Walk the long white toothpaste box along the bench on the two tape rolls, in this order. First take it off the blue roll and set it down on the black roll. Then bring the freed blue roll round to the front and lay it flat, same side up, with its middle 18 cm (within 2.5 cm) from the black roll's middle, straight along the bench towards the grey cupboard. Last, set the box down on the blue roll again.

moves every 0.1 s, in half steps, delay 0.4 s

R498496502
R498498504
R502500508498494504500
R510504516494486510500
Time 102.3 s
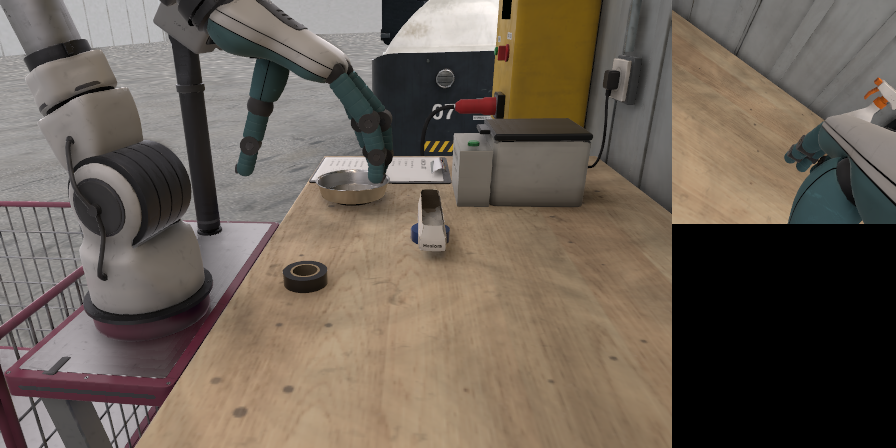C521 R493529363500600500599500486096t515488623i521606624m504606625r487607622e396450423

R518508524492478514500e534490497
R523512534492470520500e548486497
R527518544490462528500e558484493
R531524552489452534500e570484487
R533530555489444536500e580484485
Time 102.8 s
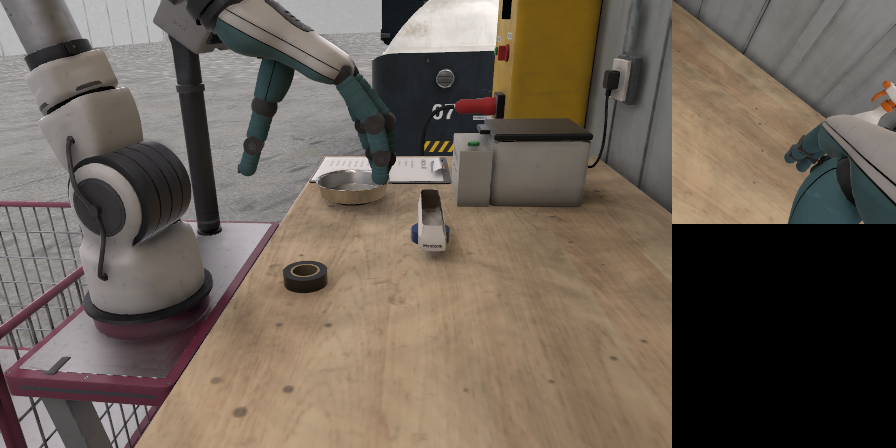C521 R494530365495600497600505493096t515488623i521606624m504606625r487607622e400449422

R535534561491438540500e592486481
R533538567493432544500e600490476
R531538570495428546500e604496472
R529540574499422548500
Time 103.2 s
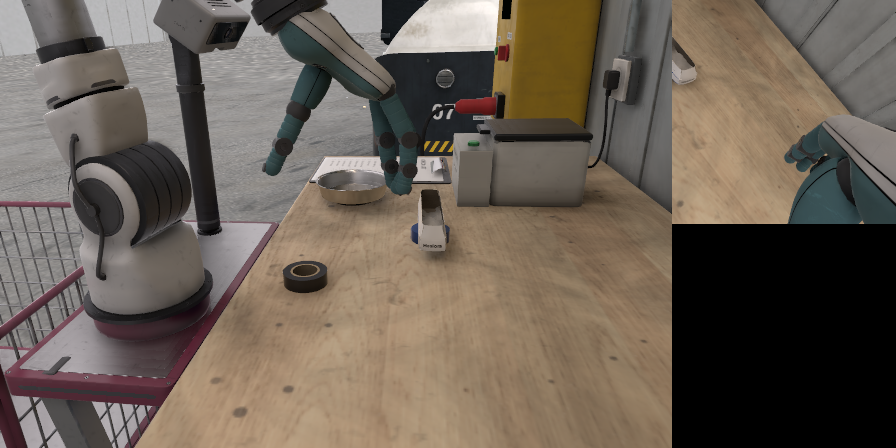C521 R500535373476596485594526522096t515488623i521606624m504606625r487607622e414446420

R527538576503418548500
R525534576507418546500e609514462
R523530574511418544500e607522456
R523524568515420542500e605528452
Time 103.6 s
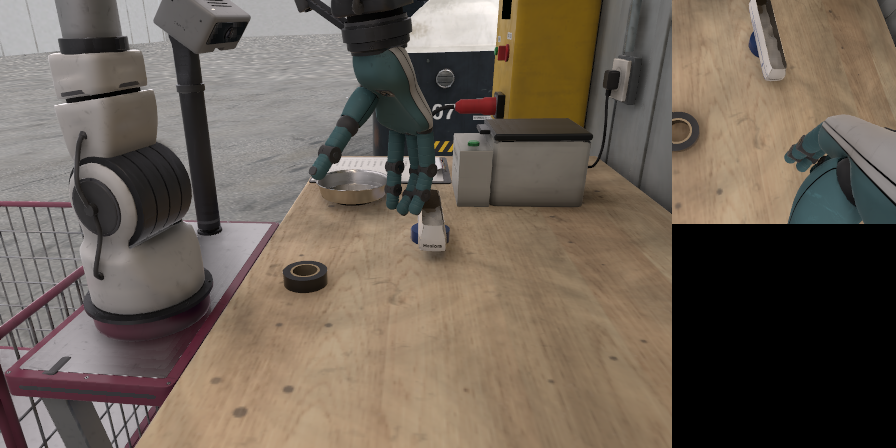C521 R506542384461586466565552556096t515488623i521606624m504606625r487607622e430444417

R523516568519422538500e599534454
R523510568521424536500e595538450
R523502560521430532500e585542453
R523496556522432528500e579544453
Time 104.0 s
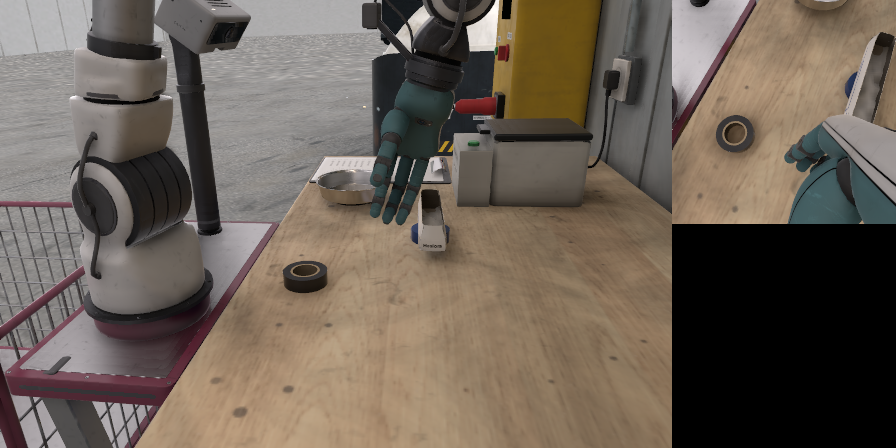C521 R511550399462573444500561579096t515488623i521606624m504606625r487607622e453447409

R521492550522440522500e569544455
R521486544522446518500e559544457
R521484538520452516500e553542461
R516482530518460512500e545538465
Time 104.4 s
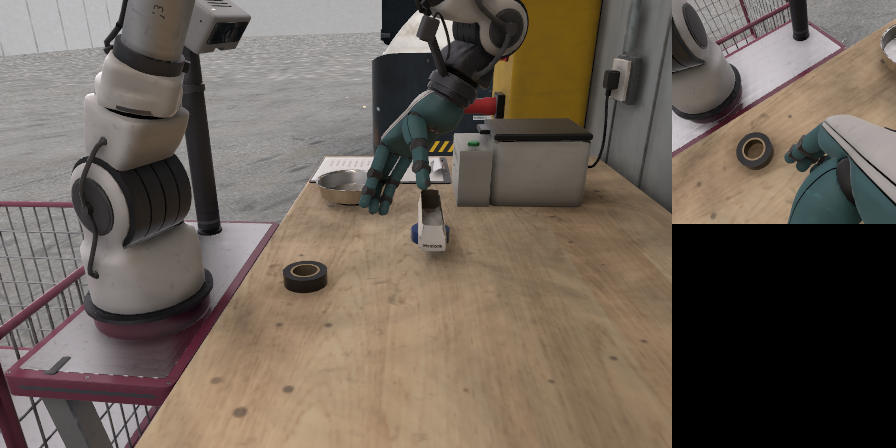C521 R517552412477573436442542570096t515488623i521606624m504606625r487607622e472455399

R512482524514468510500e536534469
R510484518512474506500e528528476
R508488512510480504500e520522482
R504490508506488502500e514514490
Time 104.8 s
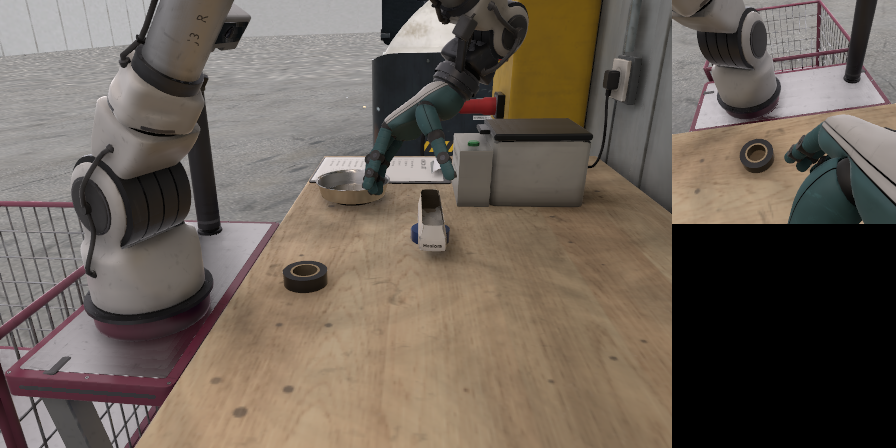C521 R523550422492581442413522544096t515488623i521606624m504606625r487607622e485464390

R502494506
hold
hold
hold
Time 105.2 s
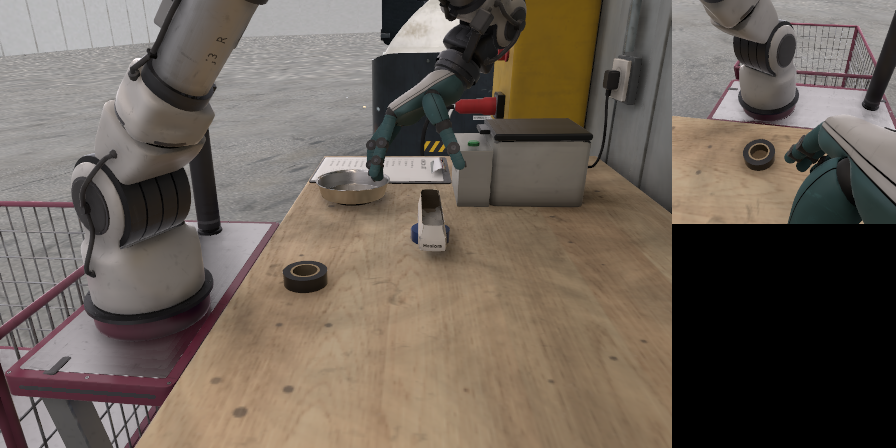C521 R526548426499586449405514527096t515488623i521606624m504606625r487607622e491469385

hold
hold
R496494502
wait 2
R498498502
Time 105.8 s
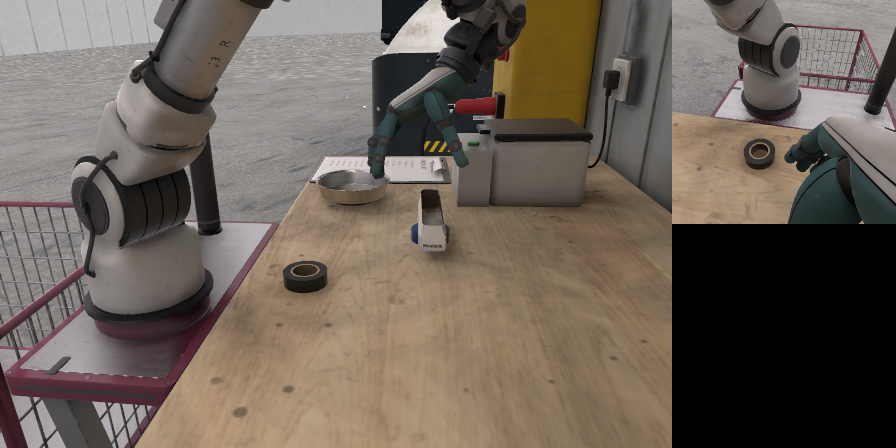C521 R526547426499587450404514525096t515488623i521606624m504606625r487607622e492470384

hold
R498498504502500500500t500505501i500495501m500494500r500494500
R500504512506496500500t500512501i500488501m500488500r500488500
R504510520512494498500t500513501i500486501m500488500r500488500
R506514530518492498500t500512500i500489500m500488500r500488500
R507518538524490496500t500506501i500498500m500498500r500494500
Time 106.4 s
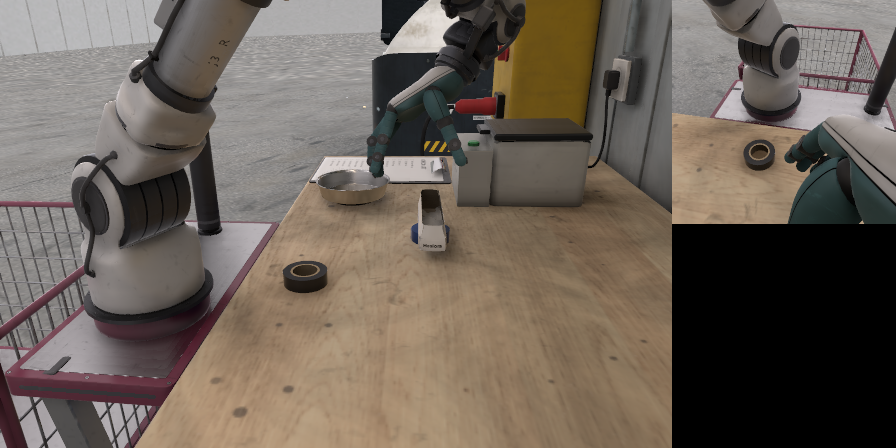C521 R526547427499587450404514525096t515488623i521606624m504606625r487607622e491470385

R509520546526486494500t501520500i500490500m500494500r500496500
R509522548528486494500t500506500i500498500m500498500
R511522548530486496500t501516499i500491500m500494500
R515522546530486496500t499491500i500503500m500499500
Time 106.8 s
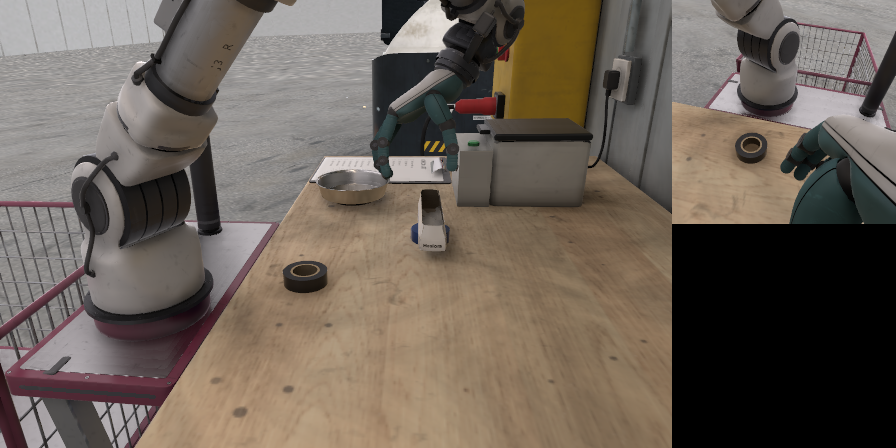C521 R527550432502591459403512522072t515503624i521590626m504591625r488591622e494472383

R519522540528488496500t499491500
R519524532524490496500
R512524520518490496500
R506520512514492496500
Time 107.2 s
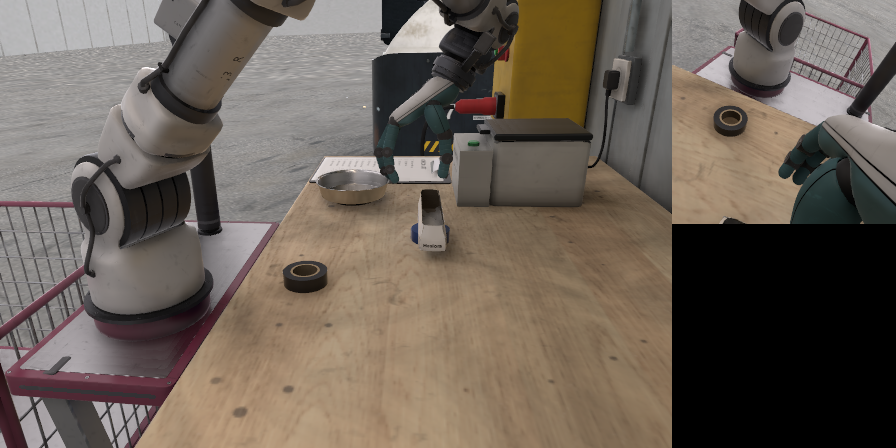C521 R530555441509597477402512516056t516515625i521585626m504588625r488589622e497476381

R502510504
hold
hold
R500516502t501503500i500497500m500495500r500495500
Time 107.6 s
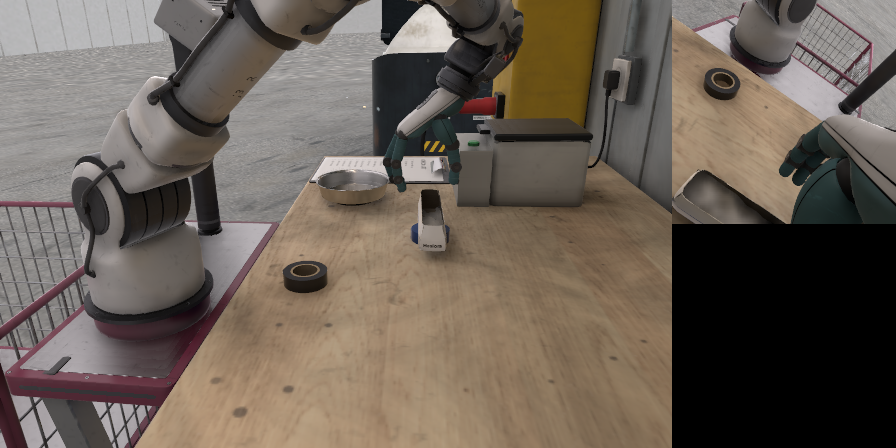C521 R534561448513599496401513509066t514506625i521588626m504587625r488589622e502483377

R500534502
R500542502i500497500m500495500r500495500
R498538502t500503500i500496500m500495500r500495500
R498532502i500496500m500495500r500495500
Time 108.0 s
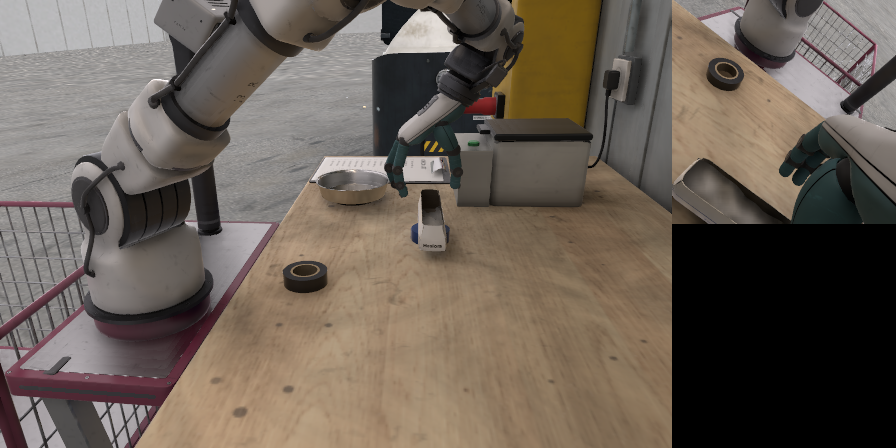C521 R534563449514599499401514508065t515507625i521587626m504587625r488588622e503484377

R498524502t500503500i500496500m500495500r500495500
R498514502t500503500i500496500m500495500r500495500
R498506502t500504500i500495500m500495500r500495500
R498502502t500504500i500495500m500495500r500495500
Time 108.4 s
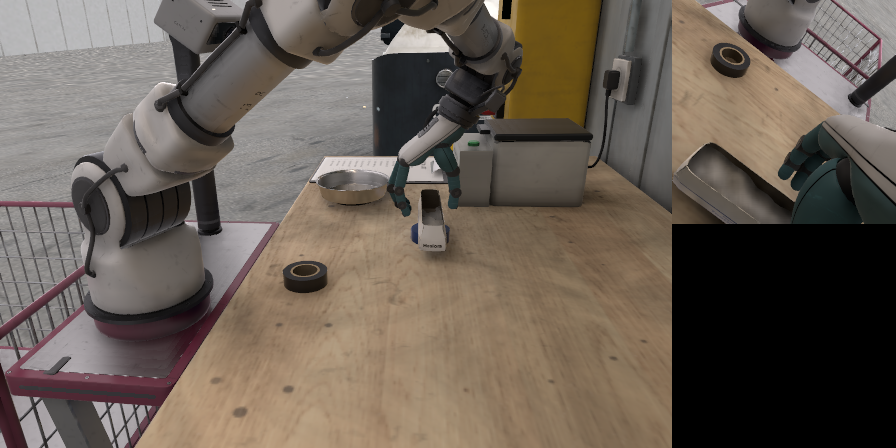C521 R535572449513599499401513508055t515510625i521582626m504580625r488581622e506488376

Rt500504500i500494500m500495500r500495500
Rt500505500i500494500m500495500r500495500
Rt500505500i500494500m500495500r500495500
Rt500501500i500494500m500499500r500495500
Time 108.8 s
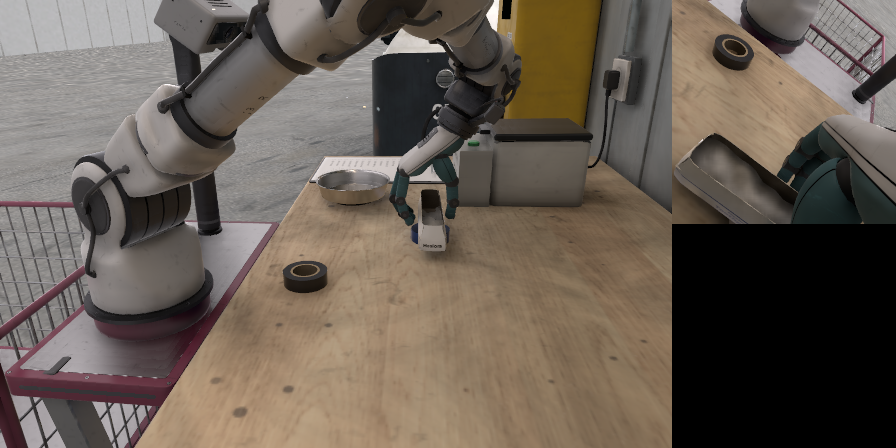C521 R535574449514599499401514508046t515514625i521577626m504573625r488575622e507489376

Rt500503499i500498499m500499499r500494500
Rt500508499i500497499m500498499
Rt501514498i500496499m500497499r500498499
Rt500513498i500495499r500498499
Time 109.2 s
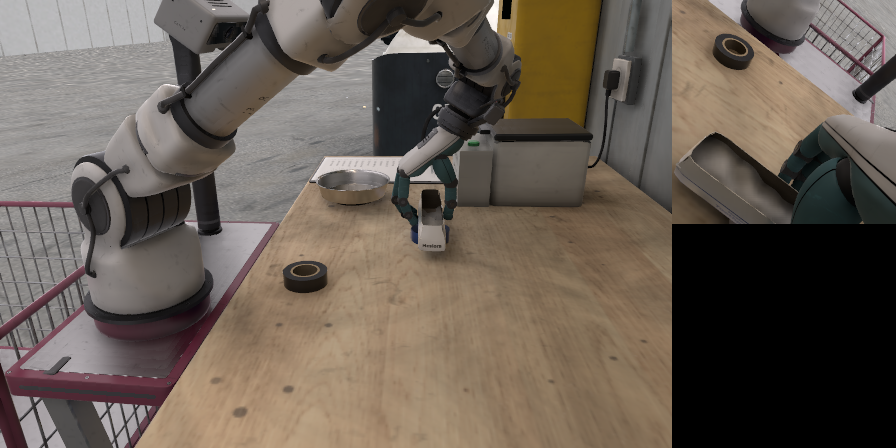C521 R535574449514599499401514508039t515516625i521570626m504570626r488568622e507489376

R500496500i500494499m500497499
R498486500
R498474502m500496499
R498458504
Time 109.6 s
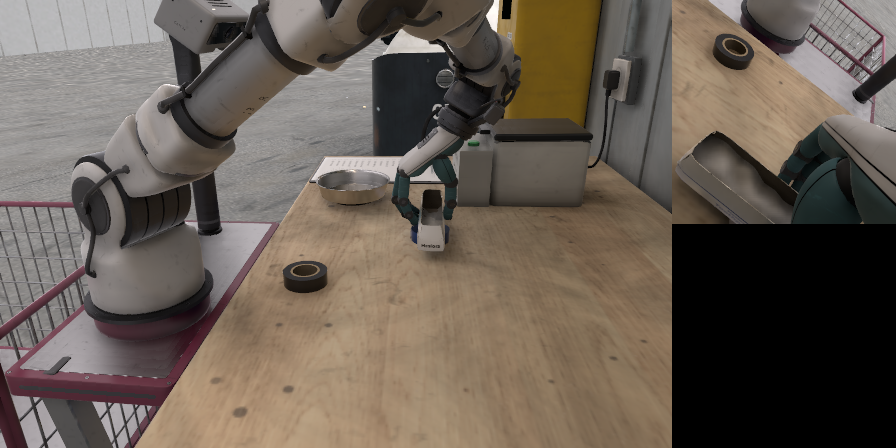C521 R535574449514599499401514508037t516518625i521570626m504569625r487566622e507489376

R498450502
R498464500
hold
hold
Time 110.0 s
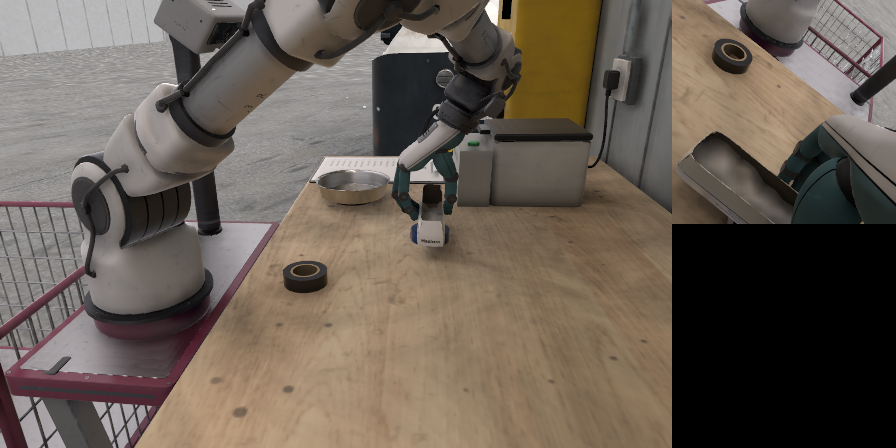C521 R535571449513599499401514508036t516518624i521570626m504569625r487566622e506488376

hold
R482494490
R462492477
R441490465e455482459
R431492457e445480453
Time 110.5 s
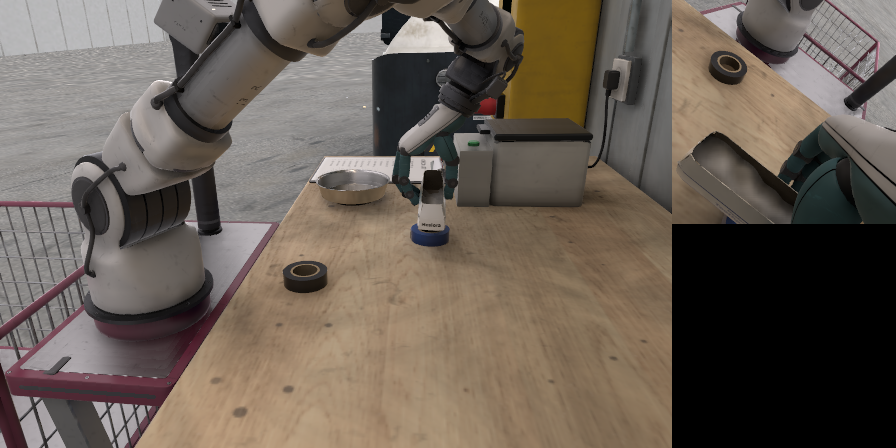C521 R535566449513599499401514508036t516518625i521570626m504569625r487566622e503485377

R421492449
R415494445t498511498
R413496445
R413496443
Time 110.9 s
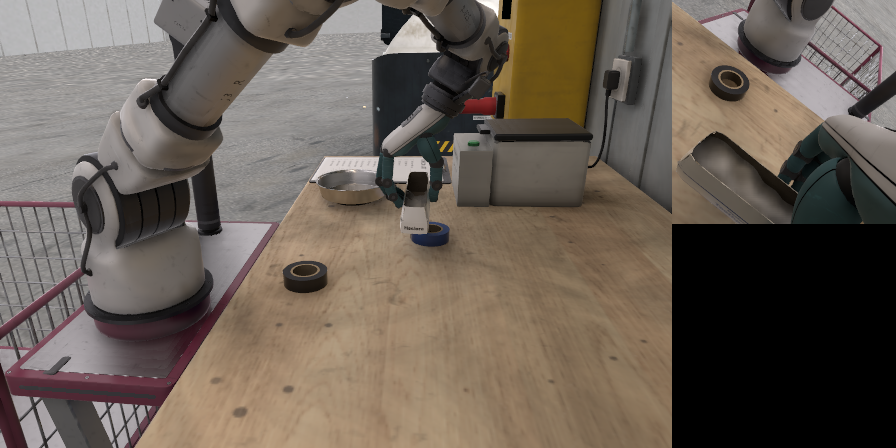C521 R526565443514599499401514508036t516518625i521570626m504569625r487566622e498482372

R415498445
R415500445
R419510449
R429522457
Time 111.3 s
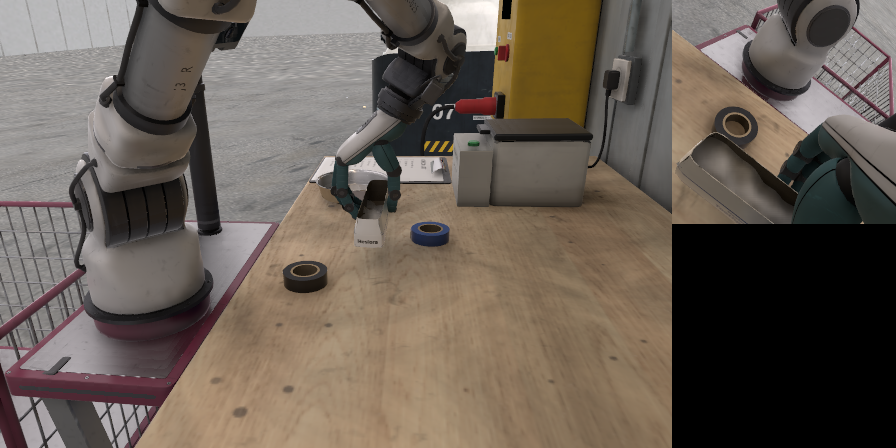C521 R506564429514599499401514508036t515518624i521570626m504568625r487566622e477475359

R450532471
R468536483
R484530492
R494518498
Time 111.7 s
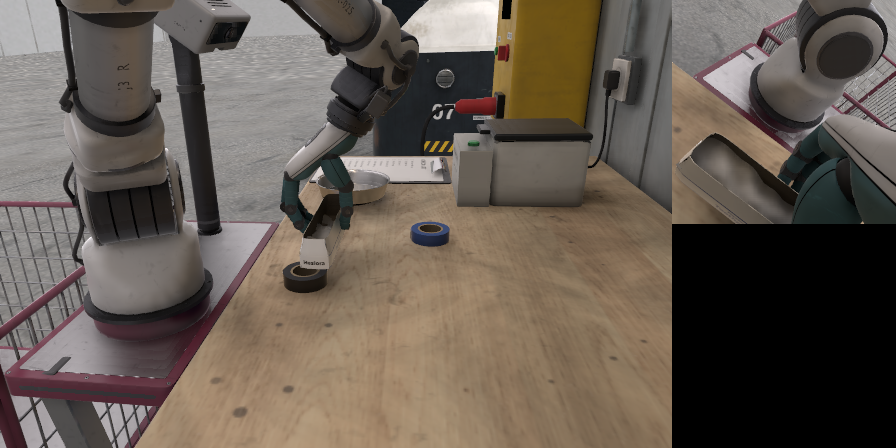C521 R489567418514599499401514508036t515518624i521570626m504568625r487566622e461474349

R498508502
hold
R500498502502500500500
hold
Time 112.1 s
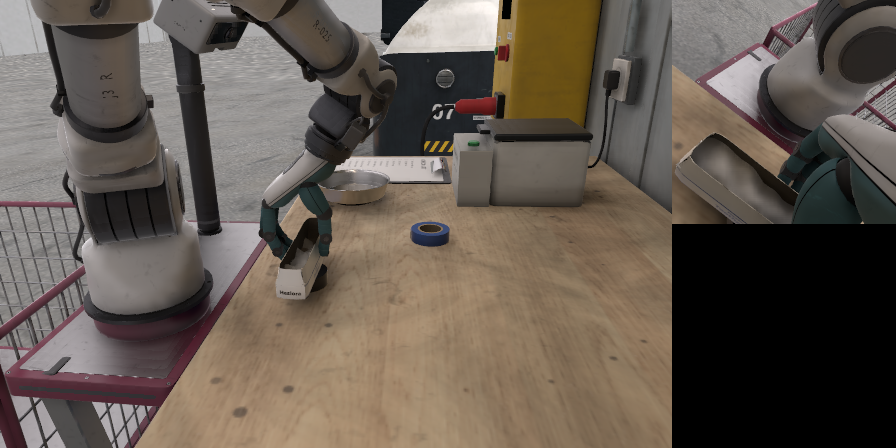C521 R485574415514599499401514508036t515518624i521570626m504568625r487566622e460476347

R498498502500500500500
Rt500509499i500496499m500497499r500498499
Rt500503500i500499500m500499500r500499500
R500496502t500499500i500501500m500501500r500501500
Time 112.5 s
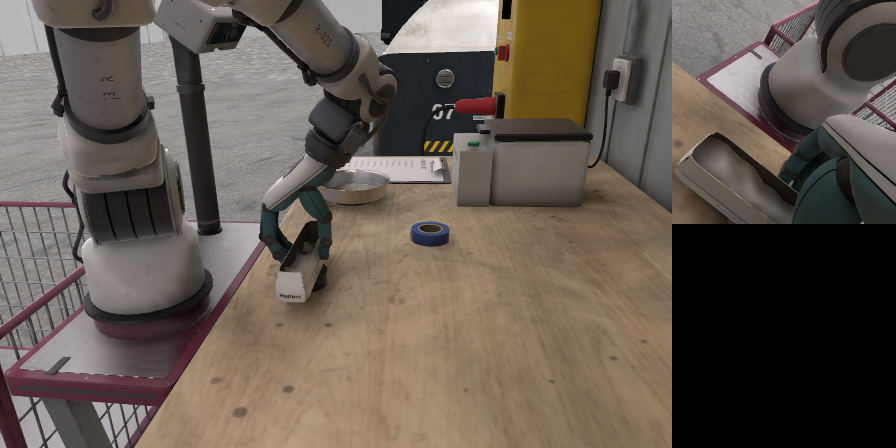C521 R485575415514599500401514508036t515518624i521570626m504568625r487567622e460476346

R500494502t500497500i500503500m500503500r500503500
R498492502t500495500i500505500m500505500r500505500
R498478502t500485500i500518500m500518500r500521500
R500462504t500480500i500524500m500524500r501522501
R506444508t500486500m500520500r501518500e476484508
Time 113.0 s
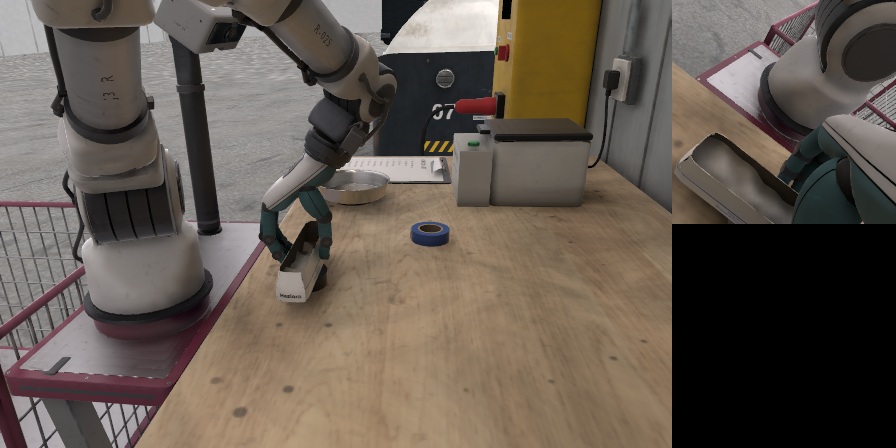C521 R485574415514599499401514508038t515517625i521570626m504569625r487567622e460476346

R516434514500502502500r500512499e484482514
R545442531500504504500
R573458551500506506500
R587476561500506506500r500501500
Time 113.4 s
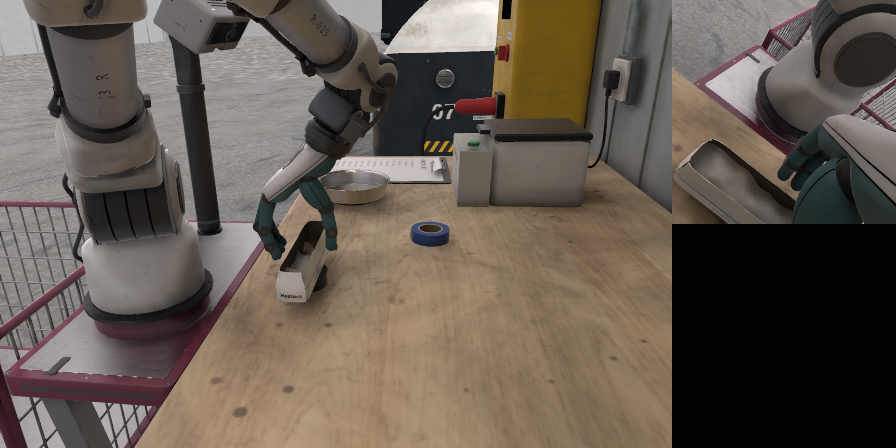C521 R485569415514599499401514508077t515499625i521592626m504590626r488588623e456474347

R591488565500508506500
R595498564500508506500
R591506563500508506500
R593514563502506506500
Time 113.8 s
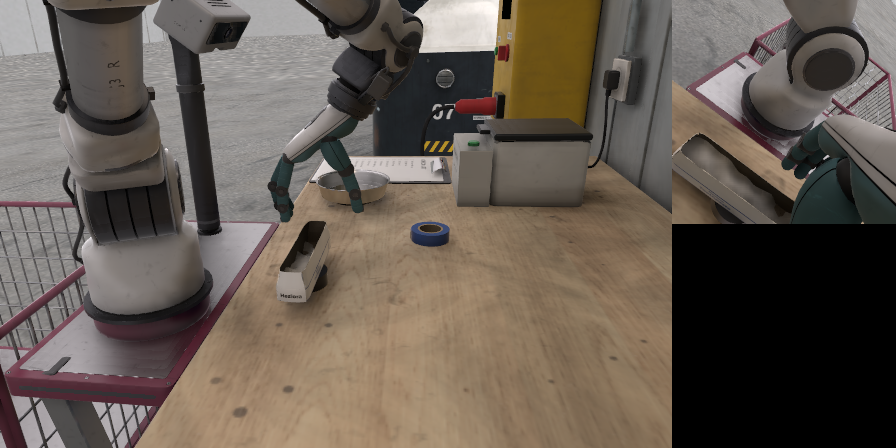C521 R495559421511599499401511511085t515497625i521597626m504596626r487597622e463472352

R589520561502506504500
R581528555500506504500
R565534545500506504500
R543538531502506502500
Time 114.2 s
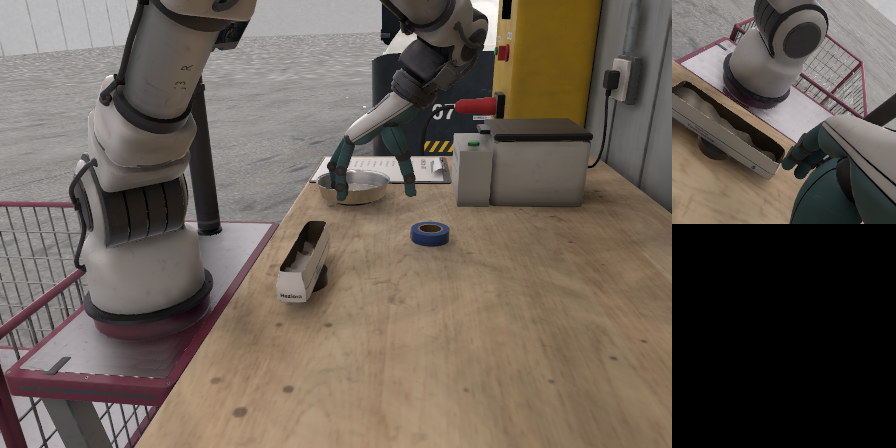C521 R517559436504600499402505517085t515497625i521597626m504596626r488597622e490479366

R526538520502504502500
R510522510500502500500
R502506504
hold
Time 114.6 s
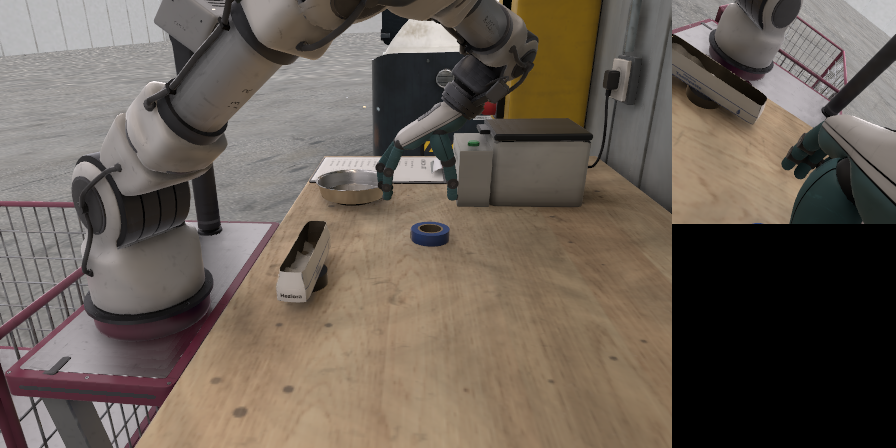C521 R532564446501600500402501521085t515497625i521597626m504596626r488597622e503486373

hold
R498514502t500503500i500496500m500496500r500495500
R498532502
R498540500t500503500i500496500m500495500r500495500
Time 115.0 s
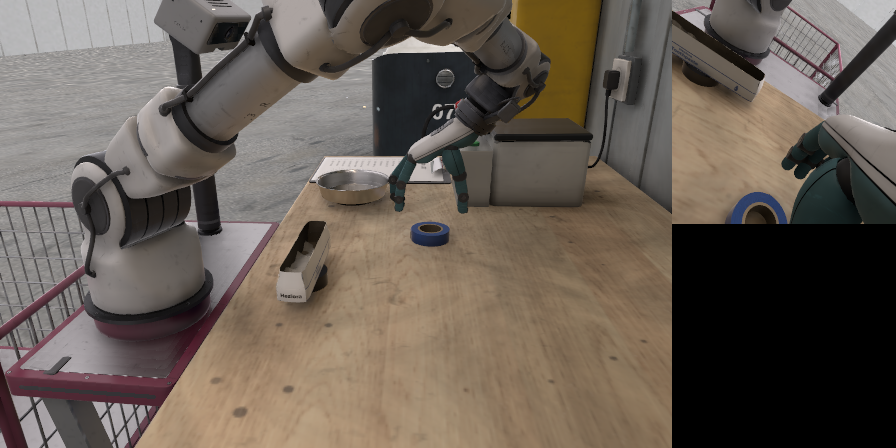C521 R535570448500600500403500523085t515497625i521597626m504596626r488597622e507491375

R498538500t500503500i500496500m500495500r500495500
R498530502t500503500i500496500m500495500r500495500
R498518502t500503500i500496500m500495500r500495500
R498506502t500502500i500496500m500495500r500495500
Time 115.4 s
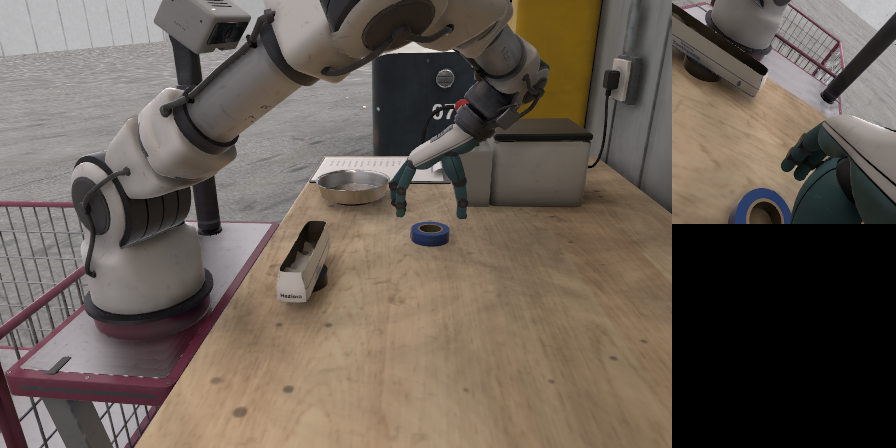C521 R535573448500600500403500523079t515499625i521593626m504593626r488593622e508492375

Rt500503500i500496500m500495500r500495500
Ri500496500m500495500r500495500
Rt500503500i500496500m500495500r500495500
Ri500496500m500495500r500495500
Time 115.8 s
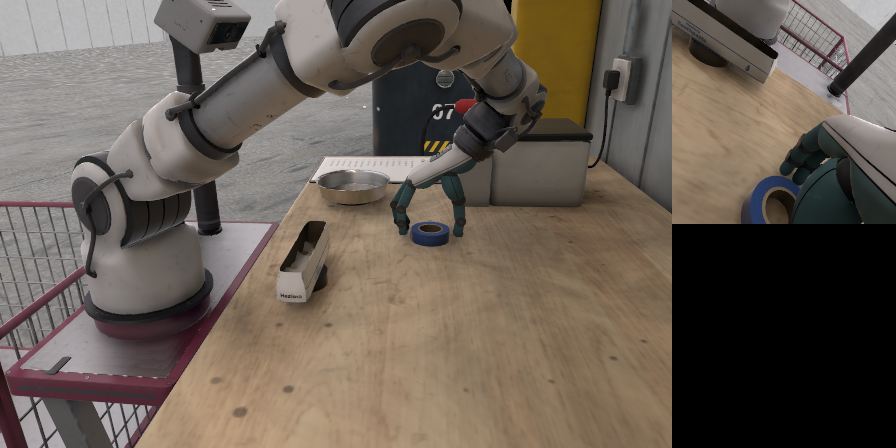C521 R535580448500600500403500523071t515503625i521589626m504587626r488587622e511496374

Rt500503500i500495500m500494500r500495500
Rt500503500i500495500m500494500r500495500
Rt500498500i500495500m500500499r500495500
Ri500495500r500495500
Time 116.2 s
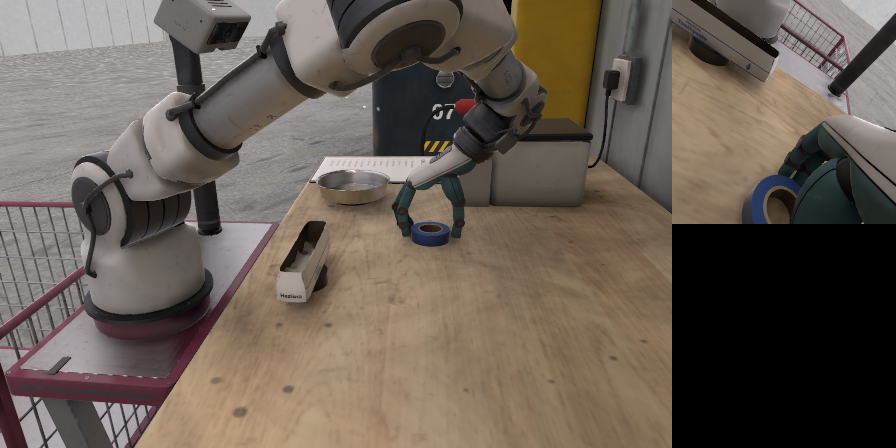C521 R535581448500600500403500523061t515506625i521583626m504580626r488580622e511496374

Ri500498500r500495500
Rt500506500i500498500m500497500r500498500
R498496502t501513500i500496499m500495500
R498486502t501517499i500493498m500494499
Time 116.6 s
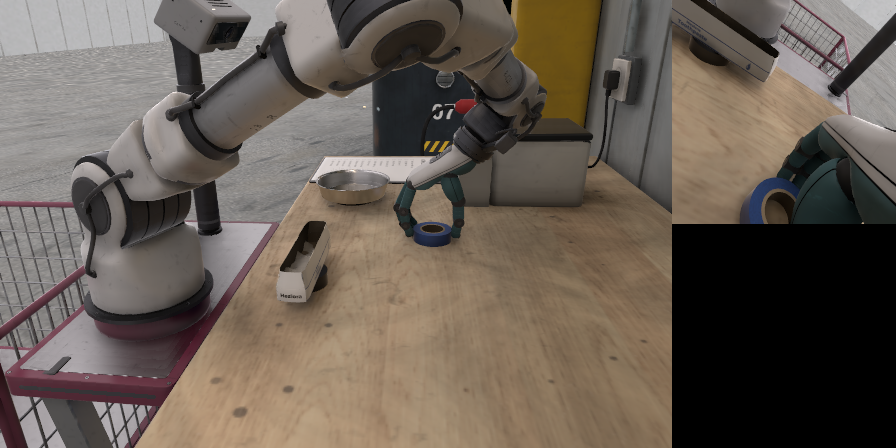C521 R535581448500600500403500523057t515506625i521578626m504577626r488575622e511496374

R498474502t501515499
R498458502t500515499i500491499m500493499r500499500
R498452502t500514499
R498466502
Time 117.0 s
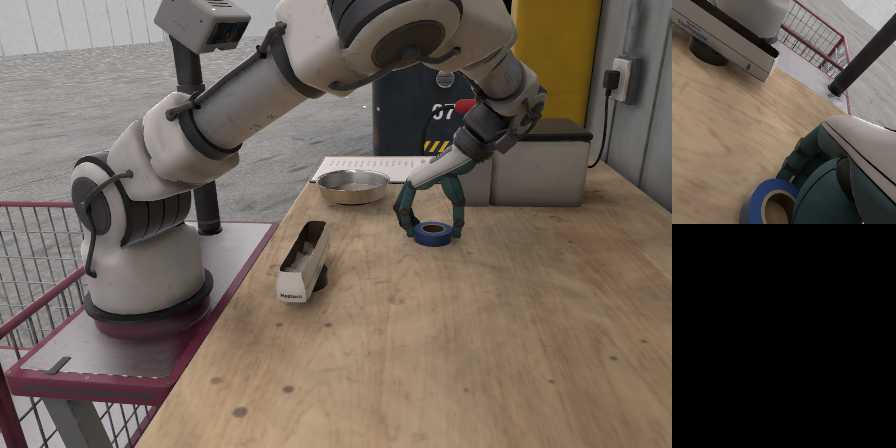C521 R535580448500600500403500523056t515506625i521577626m504577625r488571622e511496374

R500488502
hold
hold
R484494482
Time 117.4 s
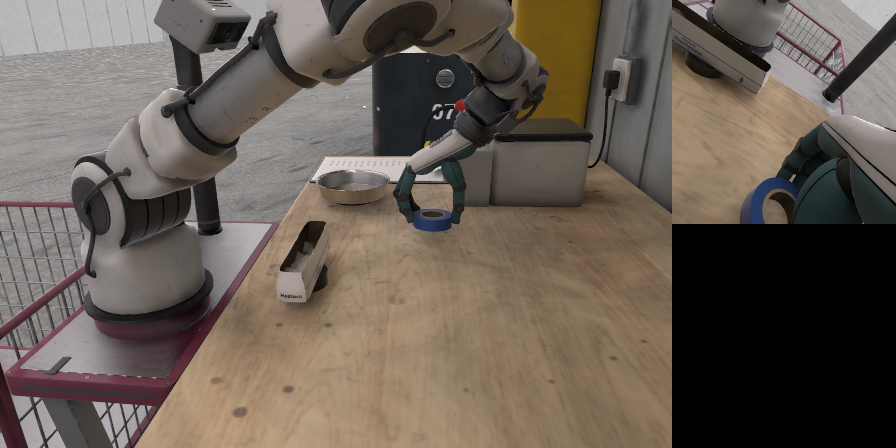C521 R535572448500600500403500523054t515507625i521576625m504576626r488570622e508491375

R471492458
R463492437
R459492425
R457494411
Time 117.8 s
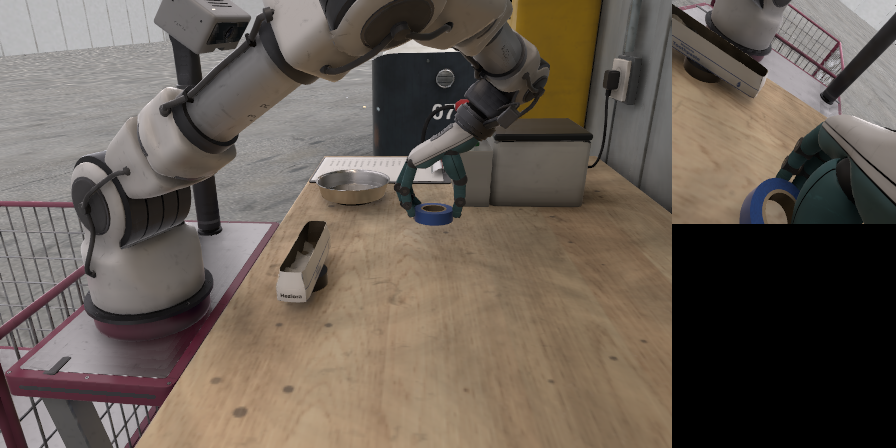C521 R535572448500600500403500523054t515507624i521576625m504576626r488570622e507491373

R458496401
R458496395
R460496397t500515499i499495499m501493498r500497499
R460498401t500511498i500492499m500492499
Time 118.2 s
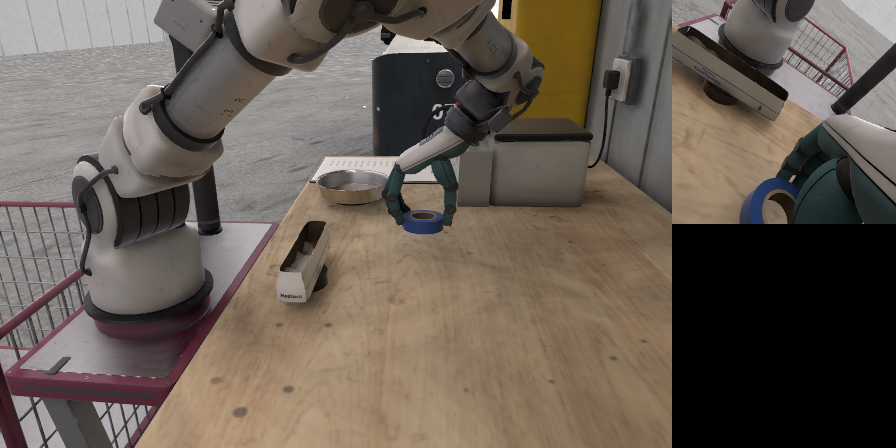C521 R528571436500600500403500523054t515507624i521576625m504576626r488570622e498487365

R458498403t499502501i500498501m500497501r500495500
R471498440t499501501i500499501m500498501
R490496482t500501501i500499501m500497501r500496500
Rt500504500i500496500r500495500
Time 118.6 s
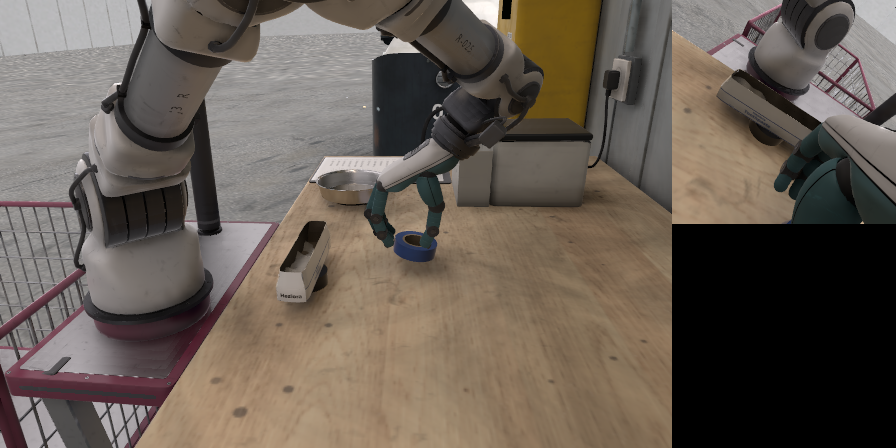C521 R520570413500600500403500523034t516520624i521568624m504570624r488570622e482484352

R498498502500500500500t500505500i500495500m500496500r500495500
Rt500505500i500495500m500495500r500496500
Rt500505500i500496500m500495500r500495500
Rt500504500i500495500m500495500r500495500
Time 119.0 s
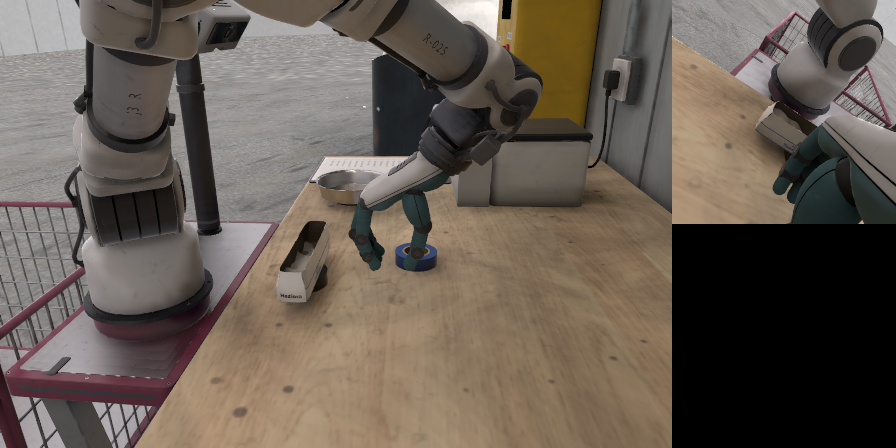C521 R514571400500600501403500523027t515524624i521565625m504566625r488565621e472482346

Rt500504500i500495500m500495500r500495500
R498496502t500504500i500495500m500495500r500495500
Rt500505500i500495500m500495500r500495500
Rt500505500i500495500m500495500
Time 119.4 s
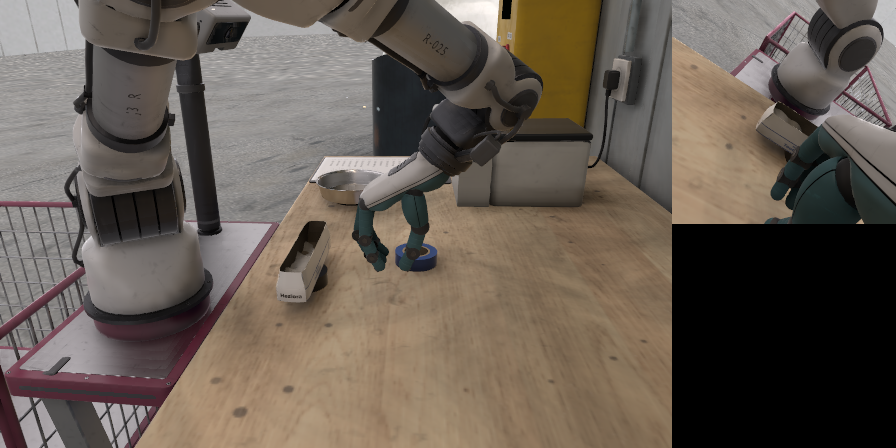C521 R514571400500600501403500523015t515530624i521559625m504560625r488559621e471482346

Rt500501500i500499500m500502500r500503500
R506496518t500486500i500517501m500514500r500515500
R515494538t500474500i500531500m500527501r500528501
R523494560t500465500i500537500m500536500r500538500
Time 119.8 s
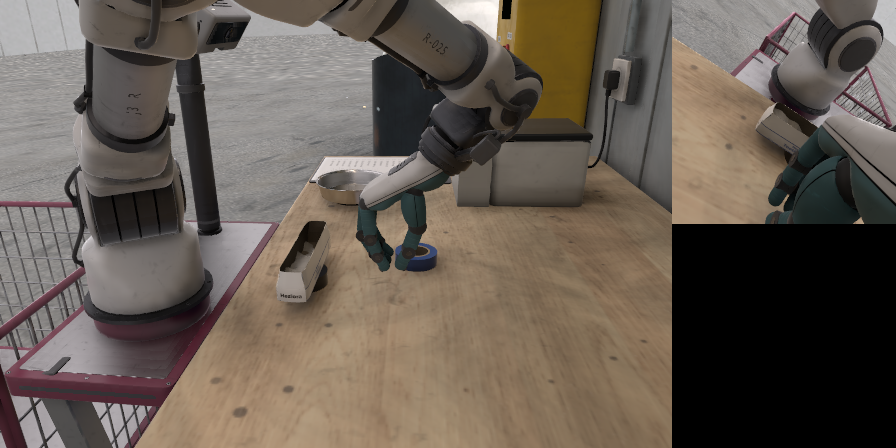C521 R514571400500600501403500523002t515536624i521553626m504553625r488552622e471482346

R531494576t500473500i500529499m500527500r500530500
R535496581m500518499r500518499
R531496578
R527496570
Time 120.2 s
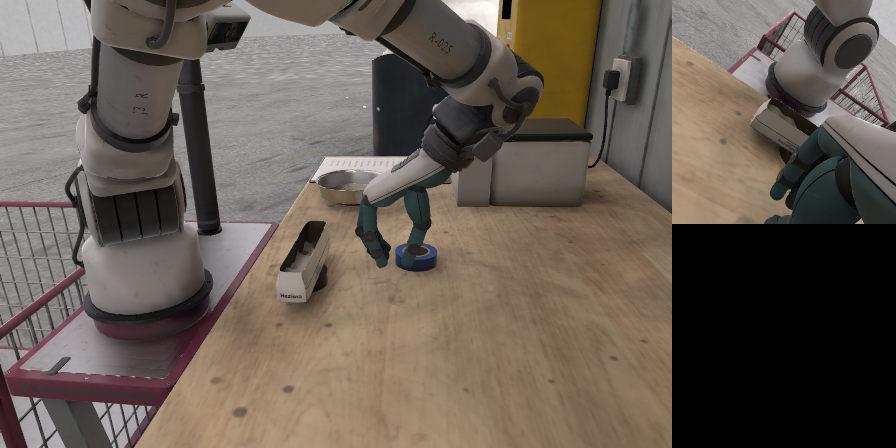C521 R516570405500600500403500523039t515519625i521574627m504572626r487572623e477483349

R521498556
R513498534
hold
hold
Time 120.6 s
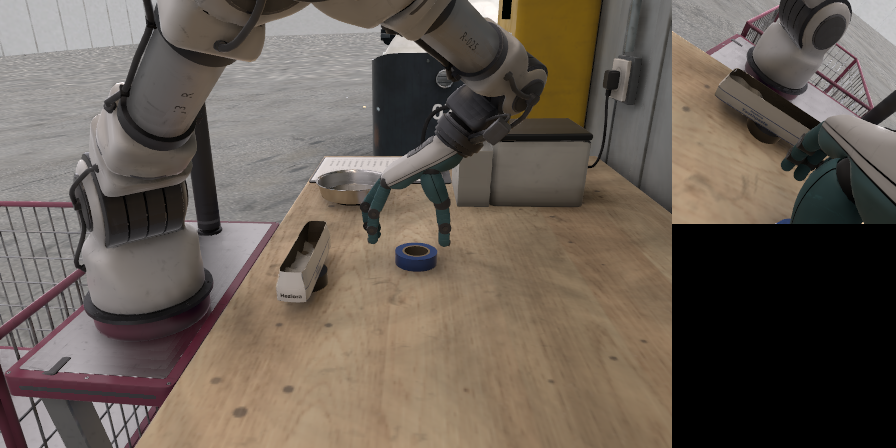C521 R524570421500600500403500523083t515498625i521596626m504595626r487597622e489484358

R498516504498500500500t500501500i500499500m500498500r500499500
R498532504t500504500i500497500m500495500r500496500
R498540502
R498538500t500503500i500497500m500495500r500496500
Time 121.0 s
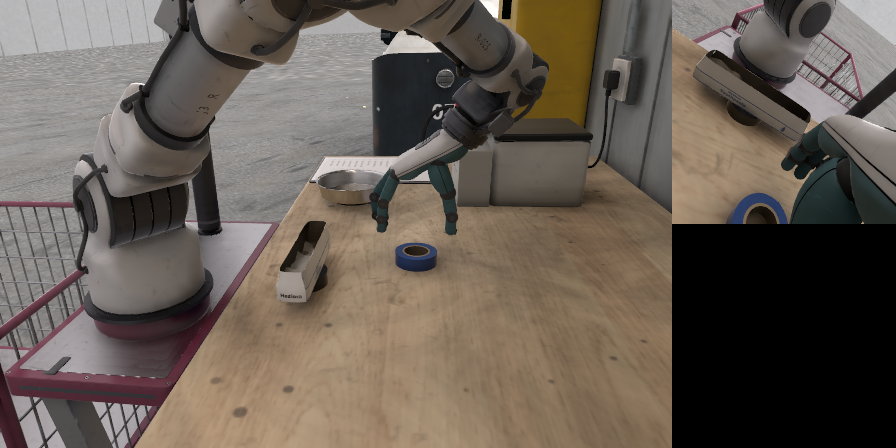C521 R526570426500600500403500523083t515498625i521596626m504596625r487597622e492485360

R500528502t500503500i500497500m500495500r500496500
R498516502t500503500m500495500r500496500
R498506504t499503500i500497500m500495500r500496500
Rt499503500i500497500m500495500r500496500
